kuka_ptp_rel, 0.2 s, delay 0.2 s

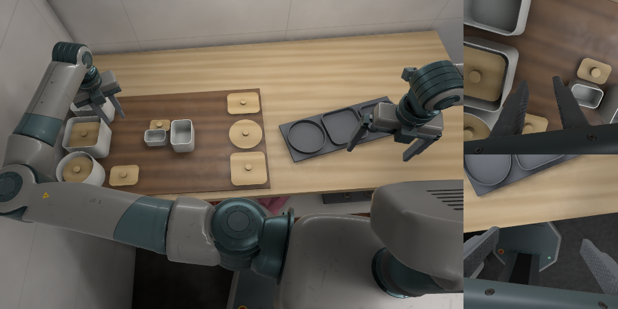R joints 99 24 -76 133 -72 97 -69, 382 -59 224, 0 0 -100, 0 -100 0, 128. L joints 78 96 -76 94 91 -93 37, 392 720 129, 0 1 -100, 63 -77 -1, 39. Torso joints 697. Base. Camera -28 209 922, 42 13 -90, 22 -97 -4

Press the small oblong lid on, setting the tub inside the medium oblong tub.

L: PTP_REL {A1 -2.02, A2 -2.62, A3 -1.00, A4 2.45, A5 -1.09, A6 2.90, A7 -0.24}
